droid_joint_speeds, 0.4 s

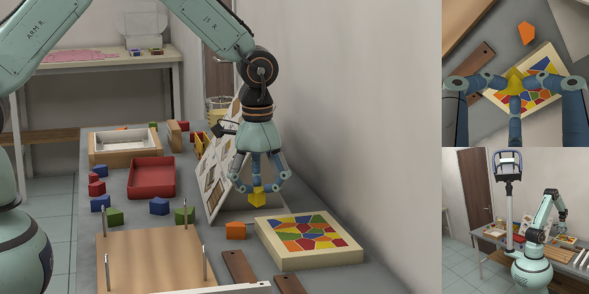R joints 4 31 99 4 44 -25, 509 -29 121, 0 4 -100, 95 31 2, 25, tips 0 -21 132, 18 9 133, -18 10 132. Torso joints 308. Base. Camera 134 -1356 586, 21 94 -26, 97 -23 -3

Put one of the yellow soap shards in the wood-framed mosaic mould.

[-0.47, -0.25, 0.44, -0.08, -0.21, 0.54, 0.93, 0.000, 0.000, 0.000, 0.000, 0.000, 0.000, 0.000, 0.000, 0.000, 0.000, 0.000, 0.000, 0.000]
